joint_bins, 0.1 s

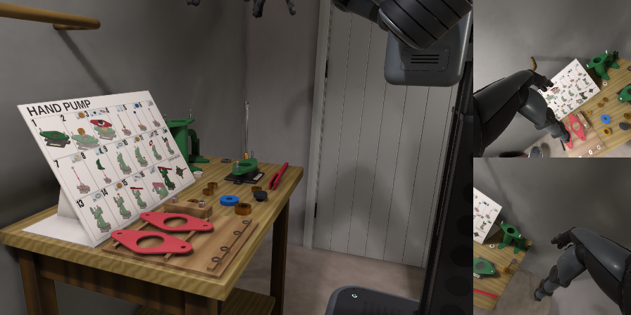R joints 98 64 -56 129 84 -98 86, 473 -39 483, 0 0 -100, 100 0 0, 96, tips 17 -13 122, 29 106 123, 6 107 125, -18 107 121. L joints -6 78 46 126 85 -97 26, 431 427 450, 0 0 -100, -100 0 0, 96, tips 17 12 122, 29 -104 124, 6 -105 125, -13 -40 67. Torso joints 651. Base. Camera 98 1086 326, 39 -88 -26, -91 -41 1

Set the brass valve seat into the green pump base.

128 128 128 128 128 128 128 255 128 128 128 128 128 128 128 128 128 128 128 128 122 119 124 133 121 133 124 210 128 126 128 128 131 128 128 131 128 128 128 128 128 128 128 128
